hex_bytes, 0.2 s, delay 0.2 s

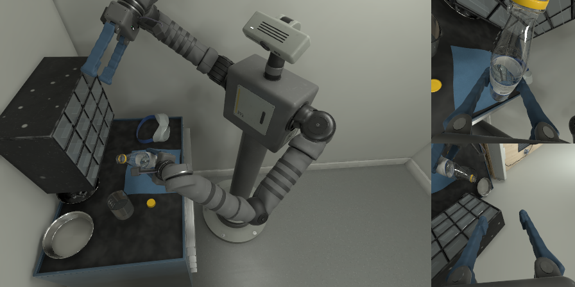R -275 321 480, -42 61 -67, 7 -71 -70, 79. L -211 668 463, -55 56 62, 21 -63 75, 53. Camera 799, 4 77 64, 100 -5 0

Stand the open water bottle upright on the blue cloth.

8008008008008008005DC7D77D78688BF89D95E9A2
